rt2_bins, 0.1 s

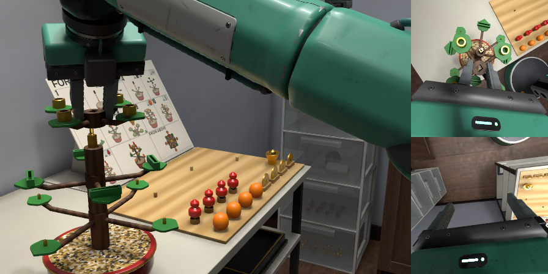R 410 -406 343, 0 0 -100, 0 100 0, 110. L 566 530 296, 37 -34 -87, -68 -73 0, 27. Base. Camera 184 998 431, 41 -87 -28, -91 -42 -1

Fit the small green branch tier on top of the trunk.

0 128 128 128 128 128 128 0 132 123 128 128 128 128 254 128 128 128
